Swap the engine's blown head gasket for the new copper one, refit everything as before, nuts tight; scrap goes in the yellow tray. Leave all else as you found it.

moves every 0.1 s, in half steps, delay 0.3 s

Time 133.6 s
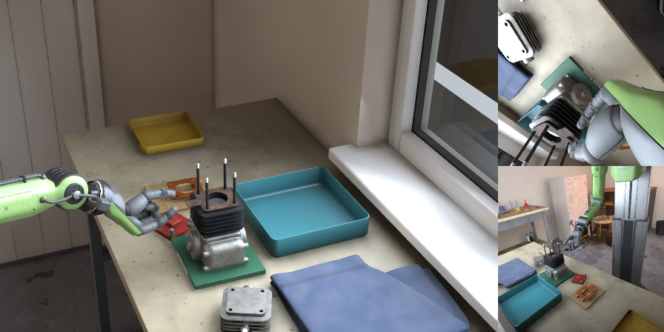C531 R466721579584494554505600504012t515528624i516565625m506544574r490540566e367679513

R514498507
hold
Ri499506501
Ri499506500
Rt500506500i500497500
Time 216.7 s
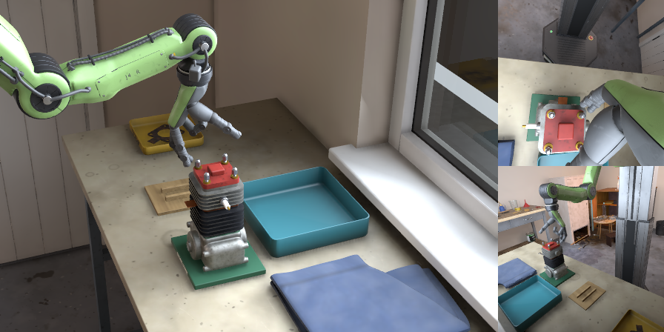C531 R485694589558582494420558516096t515488623i524606624m506606625r490540566e415650562

R521500501498484499500
R510500506501540502500
R497500503501584504500
R495500503501604504500
R498500507501610502500
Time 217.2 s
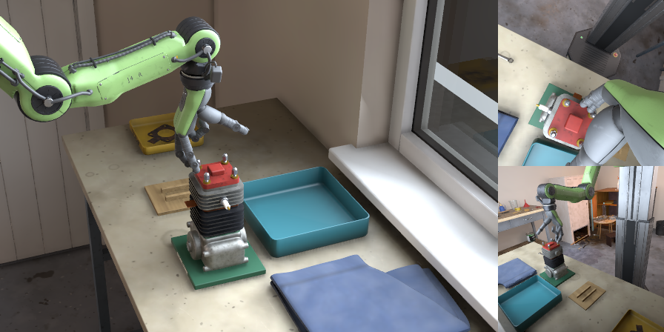C531 R488694588558580514421560486096t515488623i524606624m506606625r490540566e416650559

R505498509500614500500
R511500510499600498500i499500500m493493502
R505500519502524499500m495492502
R496500532508444498500i495495502m499499500
R482500517507400496500i497495502
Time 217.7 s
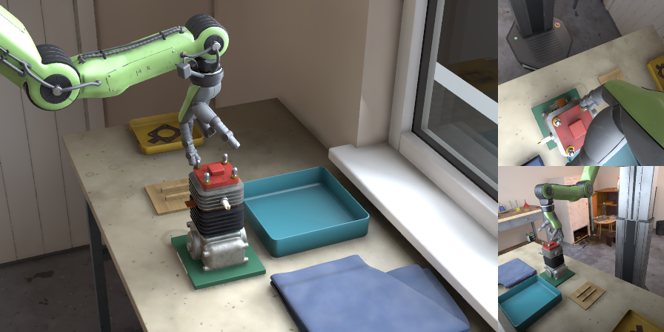C531 R487694585542582460441558557096t515488623i527609623m507608625r490540566e420646562

R480500493503390495500i500499500
R492500477498390494500m501501500
R512500474497400495500
R523502486497438497500
R523500502499484498500
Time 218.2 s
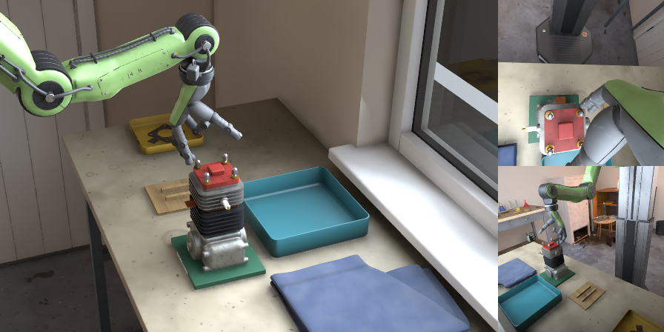C531 R485694589558581494420558516096t515488623i523603625m506606625r490540566e415649562

R510500508500540500500
R497500503501584504500
R494498502501604504500
R500498506501610502500
R505498509500614500500m494497501
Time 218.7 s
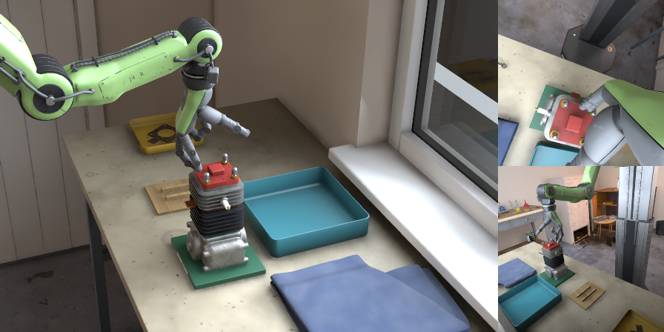C531 R489695588559580507420559494096t515488623i523601626m508607625r490540566e416650560

R510500514500600500500m491494502
R507502525502526499500m492490502
R498500540508444498500i495507498m498497501
R487500530511400493500i492510497m501501500
R484502509506390492500i491513496m502502500
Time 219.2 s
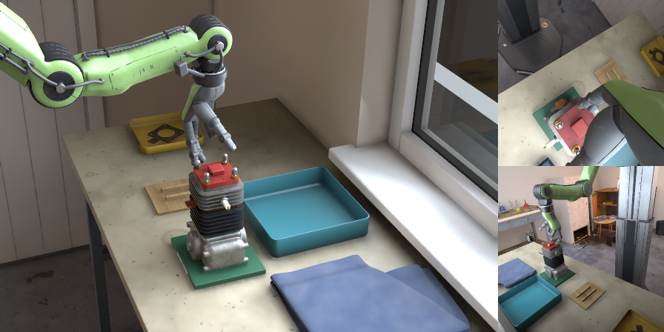C531 R486694584536582455447558562096t515488623i530599626m505606625r490540566e421645562

R494502485500392494500i496504498
R512500476496402493500i500499500
R522500482497438495500i502499501
R520500497499484498500i502501500
R510500506501540502500
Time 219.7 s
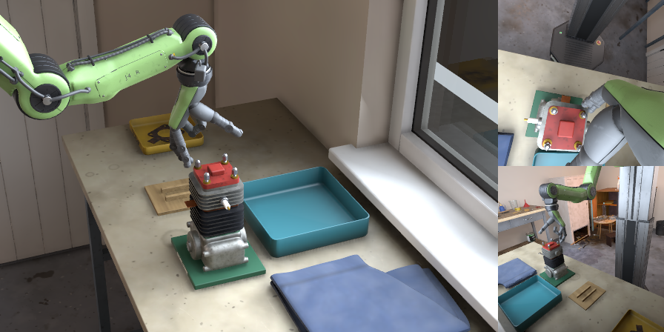C531 R486694589559581504419559499096t515488623i522606624m506606626r490540566e415650561

R497502505501584504500
R495498503501606504500
R497498505501610502500m497499500
R505498509500612500500
R510500516499600498500m493495501
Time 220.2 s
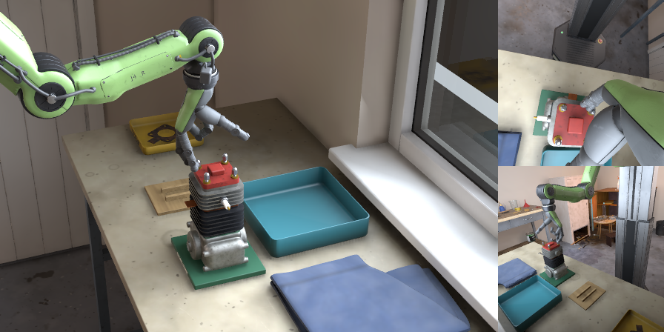C531 R488695586558581491420559515096t515488623i524606624m511607625r490540566e417649560

R508500529503526497500m491490503
R499502535508444498500m496496501
R486502516507400496500i497497501m499500500
R479500491503390495500i499499500m501501500
R491498475498392494500
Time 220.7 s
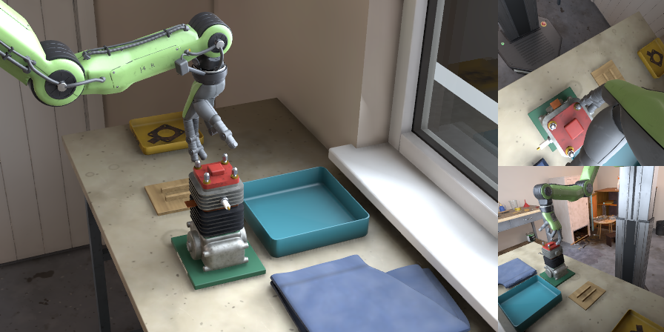C531 R487694588542582462441557557096t515488623i525607624m506605625r490540566e421645563

R512498474496400493500m501501500
R524502487497438495500
R523504502498484499500
R510500508501540502500
R497498503501584504500
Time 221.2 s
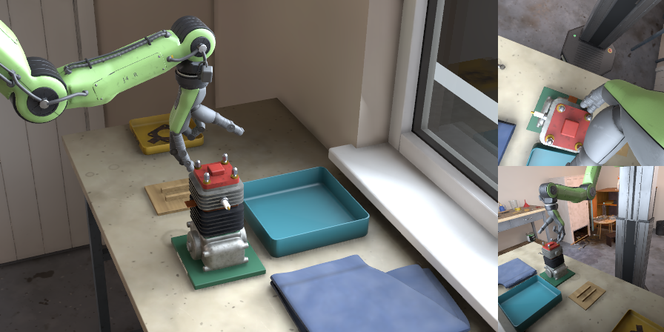C531 R487694587559580512421560488096t515488623i523605624m506606625r490540566e414651559

R492498502501604504500
R498498507501610502500
R505498509500612500500m495497501
R510500514499600498500m493494502
R506502523502526499500m494490503
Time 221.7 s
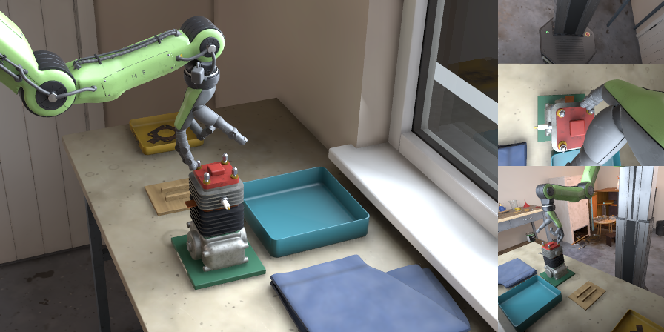C531 R487695585554582480424558530096t515488623i524606624m512609624r490540566e418648561

R499502533508444498500m498498500
R486500516507400496500i498497501m500501500
R479498491503390495500
R492500477498390494500m501501500
R512500474496400493500
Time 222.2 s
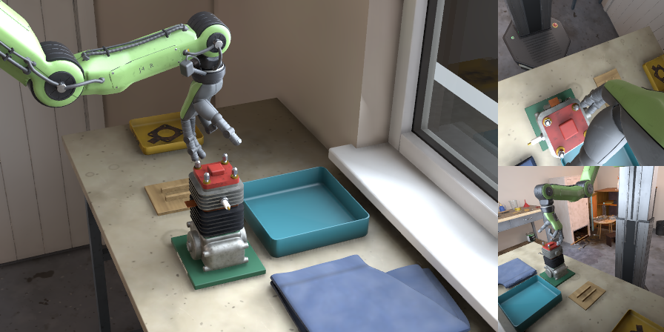C531 R487695590549582471431556546096t515488623i523606624m505605626r490540566e420646564

R524502487497438495500i501500500
R523502502498484499500
R510500508501540502500
R497500503501584504500
R492498502501604504500
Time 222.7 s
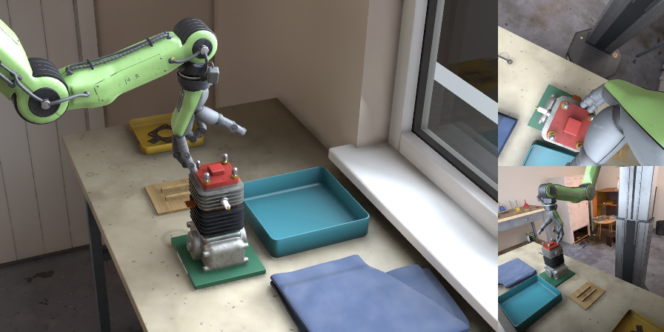C531 R488695588558580514421560485096t515488623i524605624m506606625r490540566e415651559

R498498507501610502500m497499500
R505498511500614500500
R510500516499600498500m492495501
R507500527504526499500m491490503
R497502534508444498500m496496501
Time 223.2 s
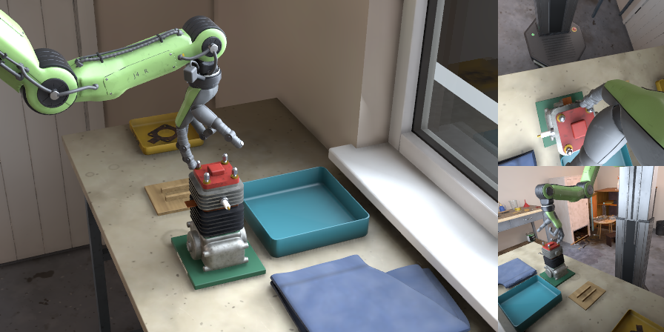C531 R487695584552582474427558537096t515488623i525605624m514610624r490540566e419647561

R486502516507400496500i496498501m499500500
R480500493505398495500i499500500m501502500
R482498488501434496500
R495500495499476498500
R504502499500496500500
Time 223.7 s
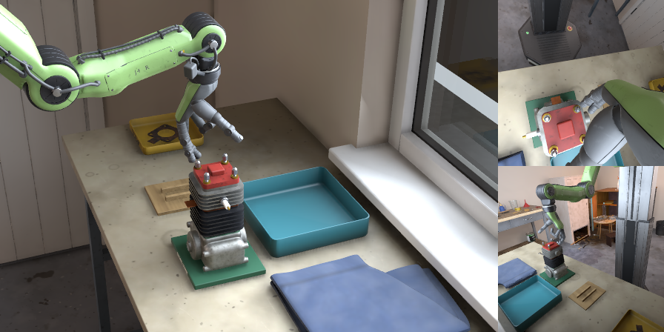C531 R486695590554582482424557532096t515488623i523606624m505605625r490540566e418647564

R504502501
hold
R498498501
hold
hold
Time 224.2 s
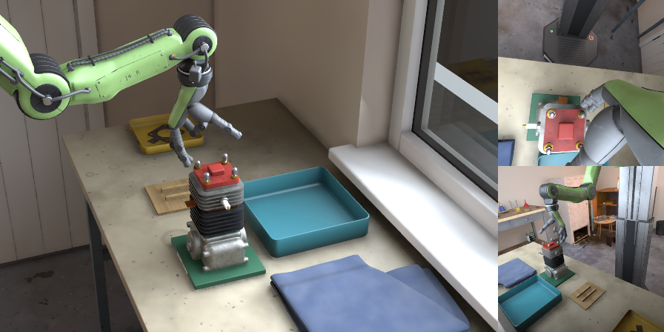C531 R485695589558581494420558516096t515488623i524606624m506607625r490540566e414650562

hold
hold
hold
hold
hold
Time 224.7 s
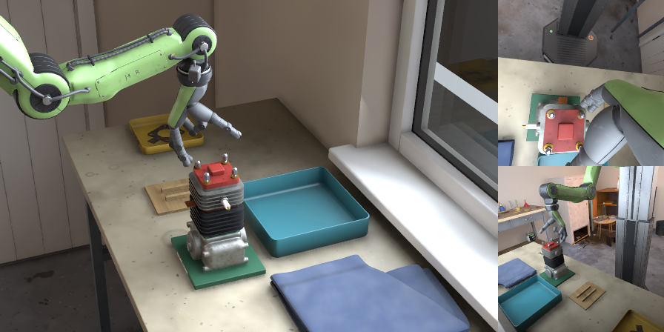C531 R485695589558581494420558516096t515488623i524606624m506607625r490540566e414650562

hold
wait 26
R509500487497458497500
R517500479497422495500
R521500486497438497500
R519500501499482498500
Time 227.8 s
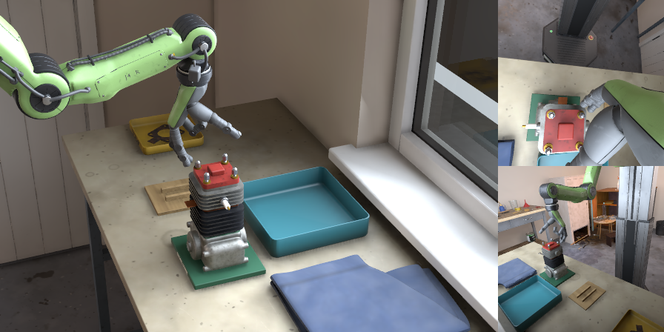C531 R485695589558581494420558516096t515488623i524606624m506607625r490540566e414650562

R510500506501540502500
R497500503501584504500
R495498503501604502500
R498498507501610502500
R505500509500614500500m495496501
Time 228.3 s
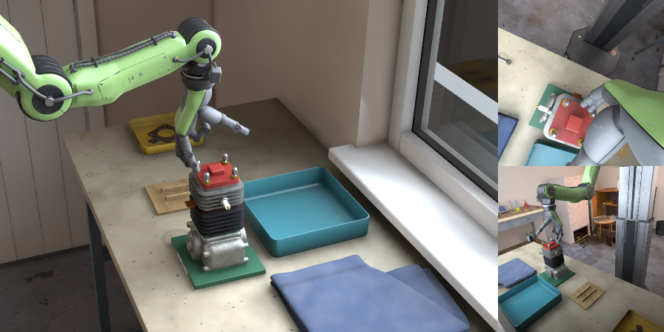C531 R489695587559580507420559494096t515488623i524606624m508607625r490540566e416649560

R511502510498600501500m495493502
R503502520502524499500m496494501
R497500534507442496500i495499501m499499500
R486502518507400496500i495497501m500501500
R482500494503392495500i499499501
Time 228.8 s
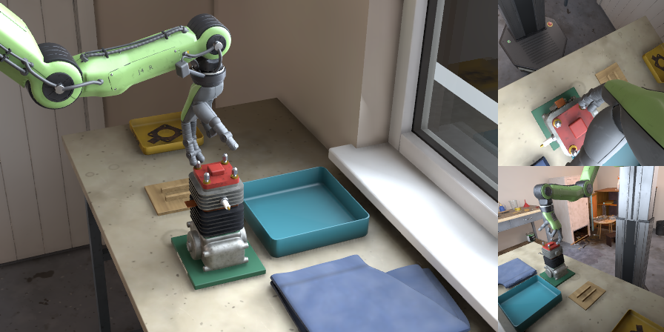C531 R487694585542582460441558557096t515488623i528606624m507608625r490540566e421645562

R491500475498392494500
R511500472496400493500
R523500486497436495500
R523502502498484499500
R510500508501540502500
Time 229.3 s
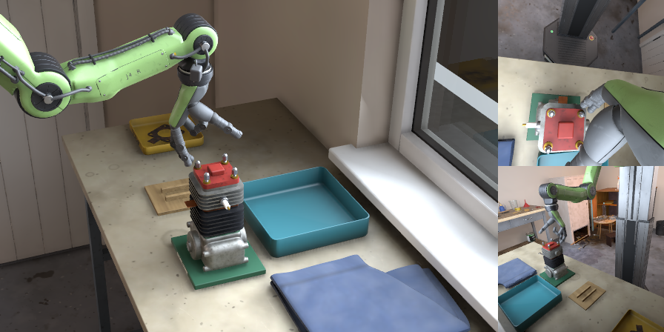C531 R485694589558582494420558516096t515488623i523605624m506606626r490540566e414650561

R497500503501584504500
R492498502501604504500
R496498507501610502500m497500500
R503498512500612500500m493500500
R507500519500600500500m490500500
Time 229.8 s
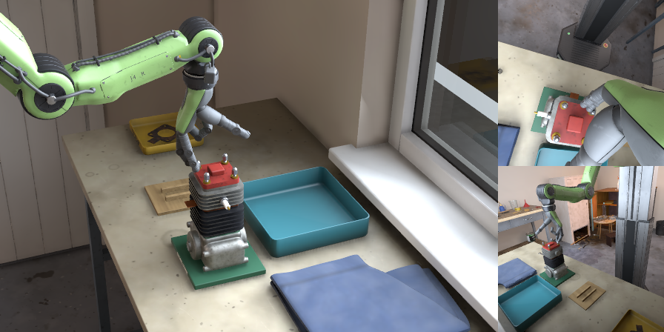C531 R489695586559581497420559508096t515488623i524606624m510606625r490540566e417649560

R505500540505528497500m487502500
R503500559511448495500i498502499m484503500
R498498552512404493500m482506500
R489496536510394491500m481509499
R491496519506394490500i498503499m482511498
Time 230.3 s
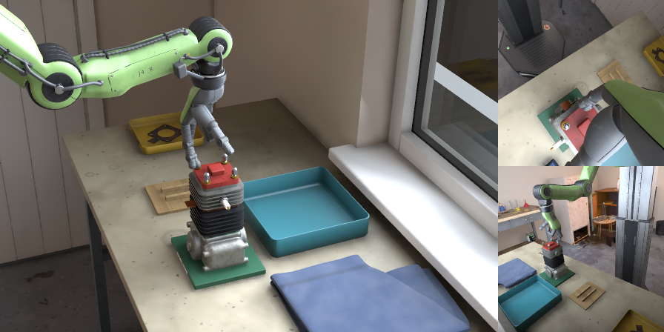C531 R485695582538582457442557558096t515488623i527602625m517601625r490540566e421645562

R502498508502404491500i498501500m485512497
R513500509500442494500m489509497
R518502506501486498500m503500500
R509502502502542501500m509497501
R498502499501586502500m510495502
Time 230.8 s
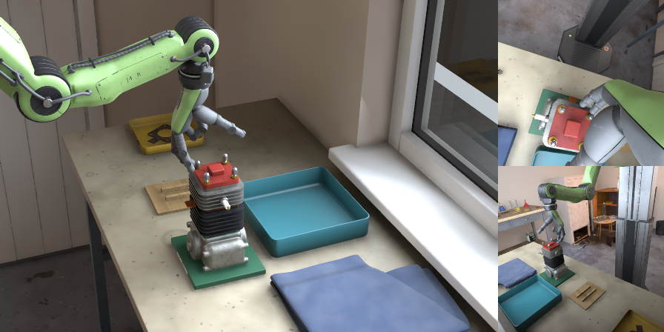C531 R487694587558581509420559491096t515488623i525606624m498608624r490540566e415651559

R496500499501606502500m507492503
R501500502499610502500m503491503
R508500500498612501500m500490503
R510500497498598501500m499490502
R502498516504524499500m499497500
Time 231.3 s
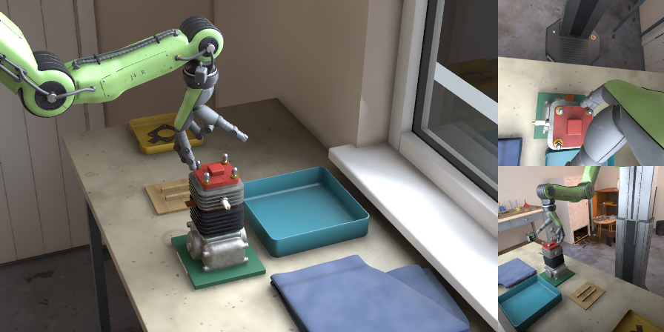C531 R487695586556581485422558524096t515488623i524606624m508613623r490540566e418648561

R495498536507442496500i495496502m499502499
R488498526507400496500i494495502m499504499
R481502499503398495500i498498501
R487500489501434496500i499501500
R494500491501474498500
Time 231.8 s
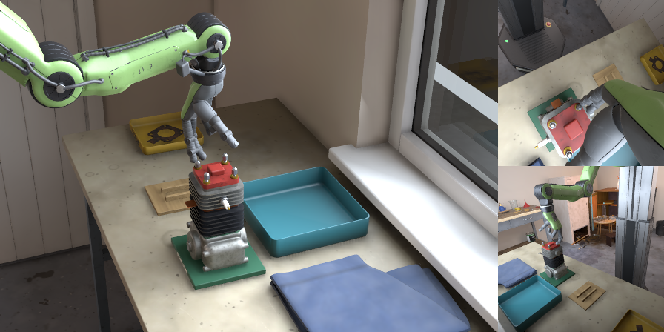C531 R487694588546582466436557552096t515488623i525607624m507603626r490540566e420646564

R501500498500496500500
hold
hold
hold
hold
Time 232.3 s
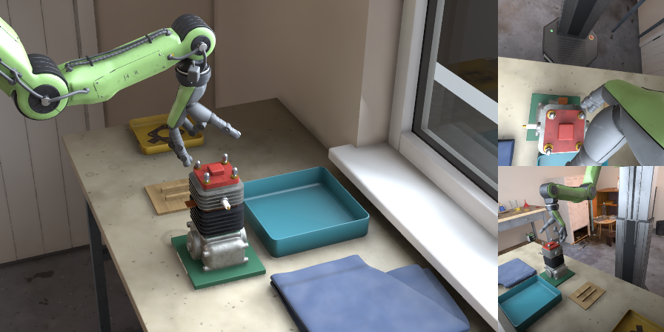C531 R484695589558581494420558516096t515488623i523605624m506606625r490540566e414650562

hold
R499500498
hold
hold
R507500488497458497500
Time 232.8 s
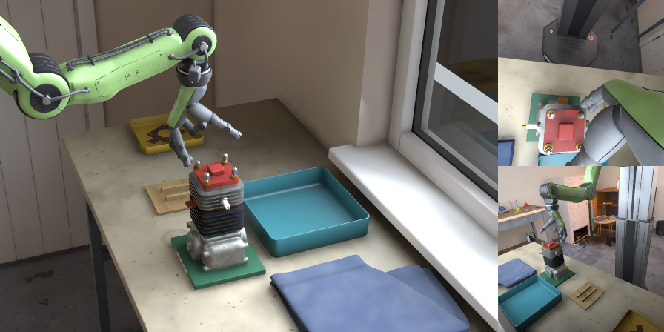C531 R485695589558581494420558516096t515488623i523605624m506606625r490540566e414650562

R517500479497422495500
R521500486497438497500
R521500501499482498500
R510500506500540500500
R497500503501584504500
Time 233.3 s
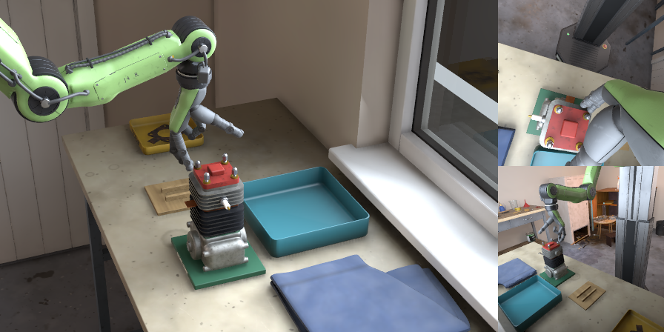C531 R486695588559580509420559493096t515488623i523605624m506606625r490540566e414651559

R494498502501604504500
R497500505501610502500
R503498510500614500500m494499501
R509498518500600500500m491499501
R508498539503526497500m488499501
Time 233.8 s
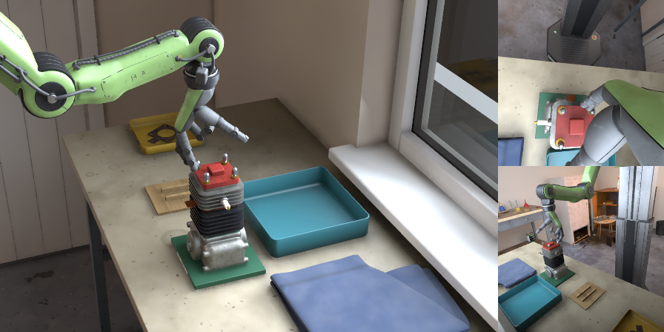C531 R488695585556581485422558523096t515488623i524605624m512607625r490540566e418648560

R505500557511446495500i497502500m484500501
R497498551512404493500i498503499m482503500
R490496532510394491500m481505499
R497498511506394490500i498502499m482505499
R507502486500404492500m498501500
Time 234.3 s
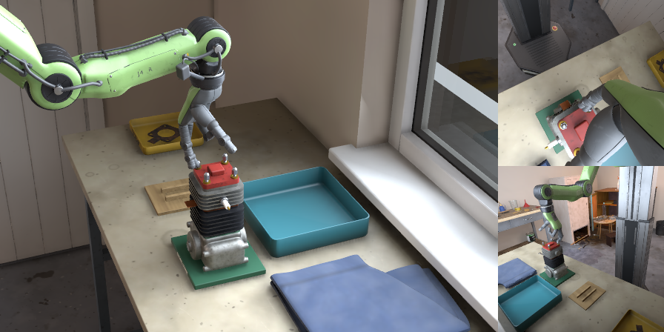C531 R486695584544583465433556549096t515488623i527602625m517601626r490540566e420646562

R518500483498440494500m505500500
R519500493499486498500m507499500
R509500504500542500500i500504499m506499500
R498500507501584502500m503500500
R493500506501606502500
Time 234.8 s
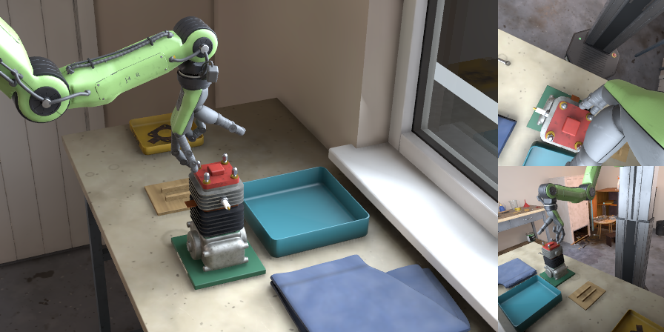C531 R487695588558581512421559487096t515488623i524602625m499607625r490540566e415651559

R497500505501610502500
R505500505500612500500
R510500506498598501500m496494502
R503502520502522501500i497500500m499498501
R495502536508442498500
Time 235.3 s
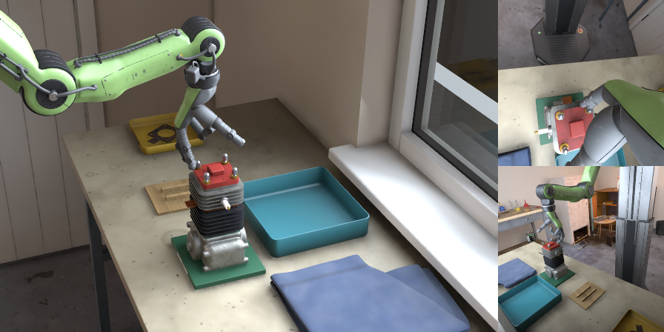C531 R487695585552581474428558538096t515488623i524606624m509611624r490540566e418648561

R488502526509400494500i492500500
R482502496504390493500
R494500477498390494500i499500500
R511498470497400495500i501500500
R523500484497438497500
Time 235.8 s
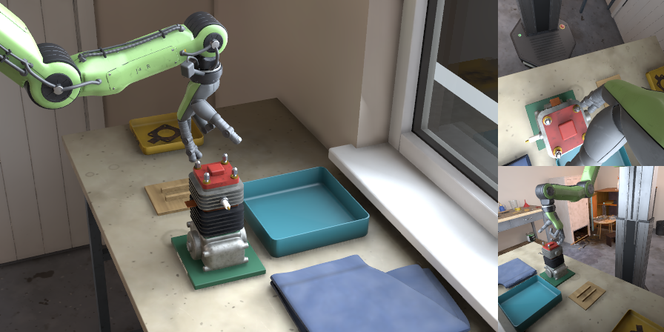C531 R486695590552582477427557539096t515488623i523606624m506606626r490540566e418647563

R523504502498484499500i501500500
R512502507501540502500
R497500503501584502500
R494498502501606502500m499499500
R499500502501610502500
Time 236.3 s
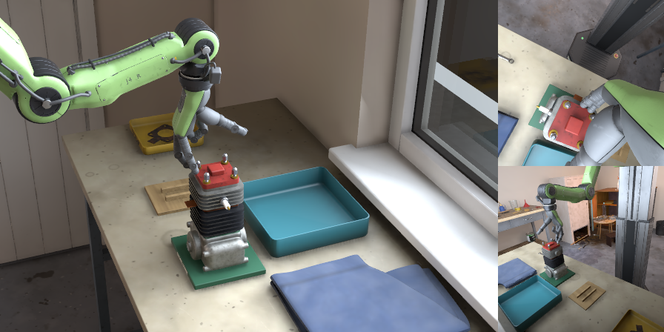C531 R489695587558580514421560485096t515488623i524606624m506606626r490540566e416650559

R507500504498612501500m496496501
R511504501498598501500
R503500518502524499500m499497501
R493500537508444498500i492501500m500499500
R487500528509400495500i491501500
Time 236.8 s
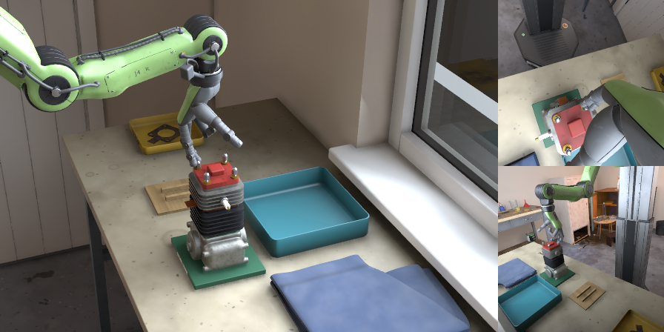C531 R487695585545582464437558551096t515488623i527606624m506609625r490540566e420646562

R484502500504398493500m501501500
R487500489503434495500i500499500
Ri501500500
R501500496
Ri501501500
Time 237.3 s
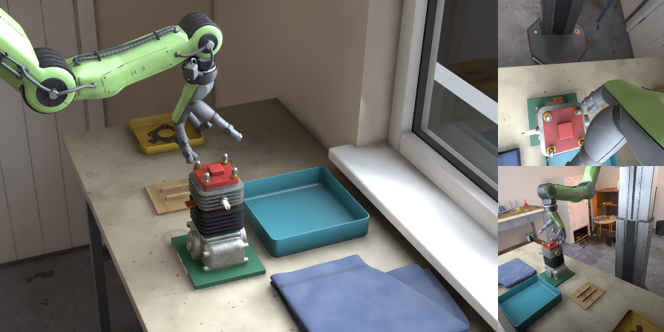C531 R485695590556582487422557525096t515488623i522606624m506606625r490540566e415649562

hold
R500500500500500500500
R499490496500508500500
R498474494500520500500
R499468490499538502500
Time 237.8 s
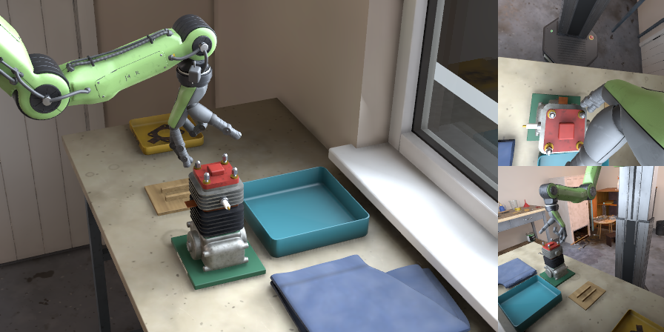C531 R485695589558581494420558516096t515488623i524606624m507607625r490540566e414650561

R500476485497558503500
R502488483496572501500
R501496481496582501500
R499498482496586501500
R498498486496586501500
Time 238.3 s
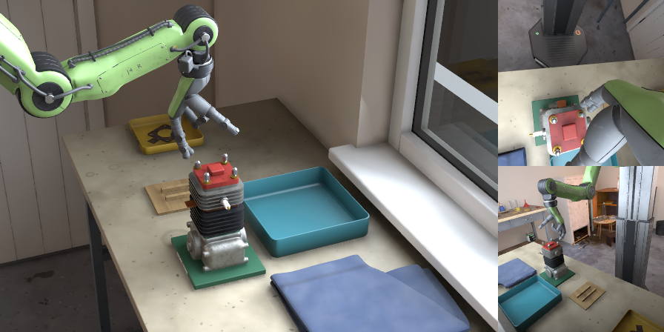C531 R484689586553582478427558536096t515488623i524606624m507607625r490540566e416649562

R497500490496588501500
R498500492496588499500
R501500496498588499500
R501500498498586499500
R502500501498588499500
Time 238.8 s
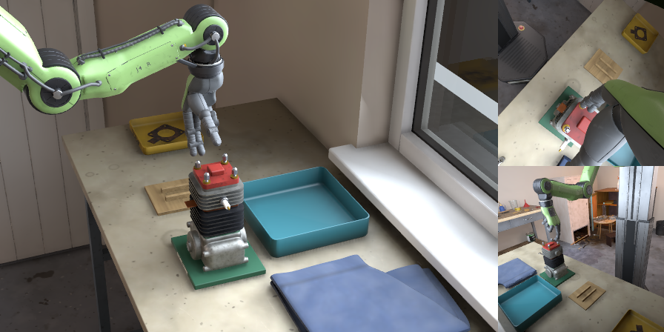C531 R483689581521581445471559575096t515488623i524606624m507607625r490540566e420647560

R505500503497588497500
R509498504499588496500
R510500506499586496500
R512500507499588496500
R516500506499588496500
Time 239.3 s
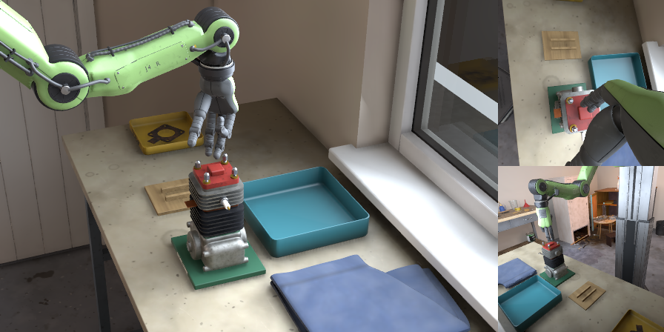C531 R482689580479579443529561574096t515488623i524606624m507607625r490540566e424644559

R522498506499588496500
R524500506499588496500
R526504503499582496500
R525510502498574494500
R518518499501556496500
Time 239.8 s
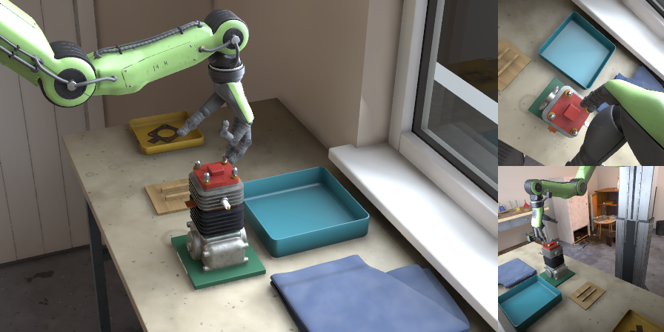C531 R485689583444580478577560523096t515488623i524606624m507607625r490540566e428642557

R508530498499530498500
R504528499
R500516500
R500504500
hold
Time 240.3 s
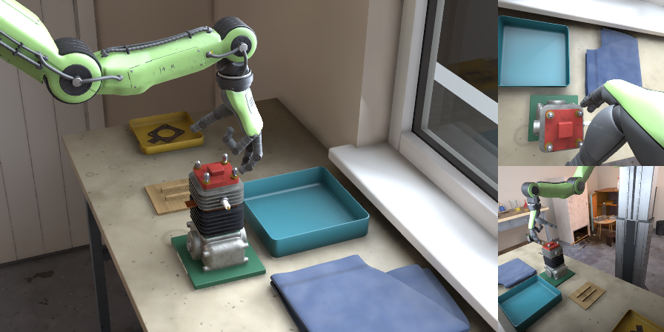C531 R490692585443582509579558478096t515488623i524606624m507607625r490540566e430640556

hold
R493500512502454501500
R485500521503414505500
R479500516501432504500
R480498501501482502500
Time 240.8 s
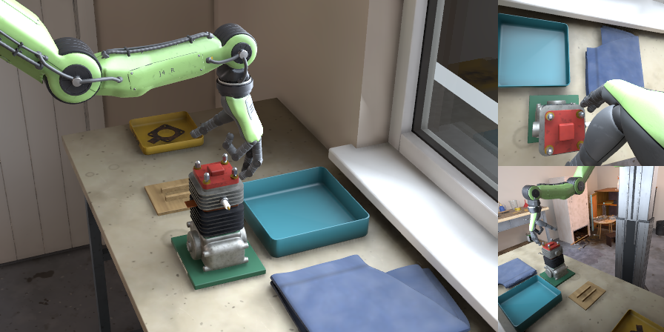C531 R490695585443582510579558477096t515488623i524606624m507607625r490540566e430640556

R490500494499542498500
R503500497499586496500
R505502497499608496500m498497500
R500502494499614496500
R492502494501614498500m495493501
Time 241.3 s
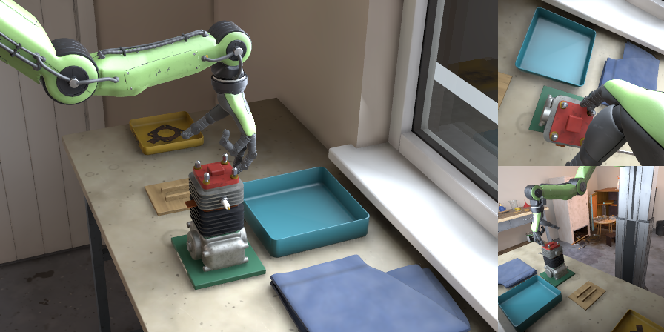C531 R486695586441581494581559502096t515488623i524606624m508609625r490540566e428641558

R489500497501596498500m496493502
R495500483498526501500i497497501m499499501
R505500472494450502500i496495502m500501500
R519498485495404505500i499498501
R522502504498390507500i500501500
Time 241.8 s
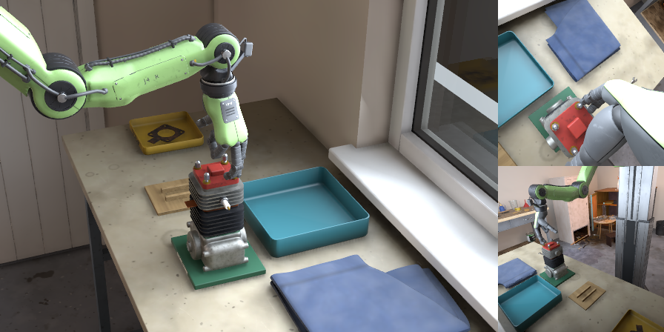C531 R487695588465583544549556434096t515488623i525608623m505605625r490540566e423646555

R510500520502386508500i501501500
R490500523502392508500
R476498513503432503500
R477498498502482499500
R490500492499542498500
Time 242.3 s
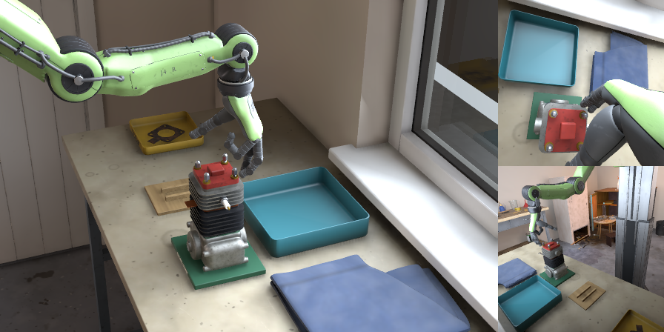C531 R489695586441581498581559495096t515488623i524606624m506606625r490540566e430640557

R503502497499586496500
R506504498499608496500
R500502494499612496500
R492502492501612498500m496494502
R488500495501598498500m496493502
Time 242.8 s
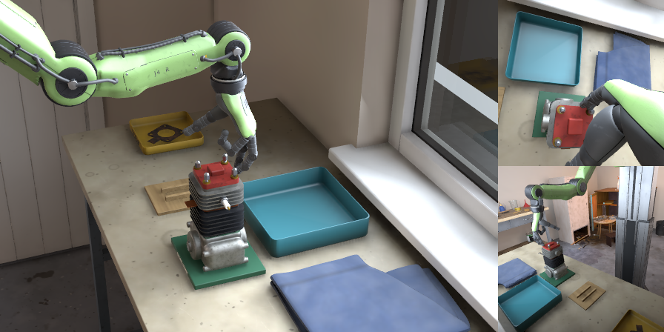C531 R487695588444582511579557480096t515488623i524605625m510609624r490540566e427642557

R495500483498528501500i496499500m499498500
R502502470493450504500m500501500
R517500485495404505500i498499500
R522500504498390507500i500503499m501501500
R510500520502386508500
